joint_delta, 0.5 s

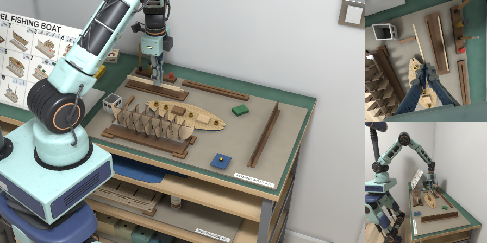R joints 12 43 36 100 -34 47 -68, 528 122 902, 1 0 -100, 96 29 1, 3. Torso joints 379. Camera -630 -931 2017, 60 49 -64, 64 -77 0

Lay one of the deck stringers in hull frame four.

R662336557715562439417497
